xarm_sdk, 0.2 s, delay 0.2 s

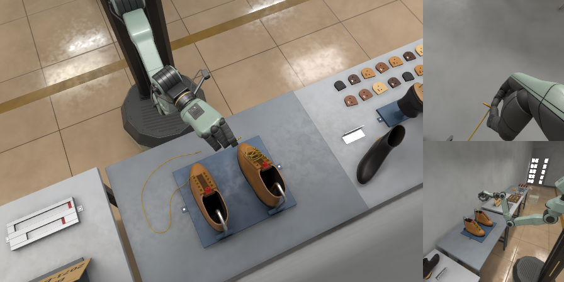R 771 223 426, 58 47 -66, 70 13 70, 0, tips 22 48 128, 25 63 131, 9 54 76, -14 52 67. Camera 1082 100 1236, -38 8 -92, 23 97 -2
arm.set_servo_cartesian([770.6, 223.4, 426.4, 133.3, -14.8, 115.3])
arm.set_gripper_position(0)
arm.move_thumb(22.2, 47.8, 128.3)
arm.move_index(25.0, 63.4, 130.8)
arm.move_middle(8.5, 53.6, 75.9)
arm.move_ring(-13.8, 52.1, 66.9)

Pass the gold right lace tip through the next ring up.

arm.set_servo_cartesian([772.1, 221.1, 434.1, 133.0, -14.1, 115.5])
arm.set_gripper_position(2)
arm.move_thumb(23.0, 53.8, 124.9)
arm.move_index(25.8, 57.2, 127.2)
arm.move_middle(8.5, 53.8, 76.4)
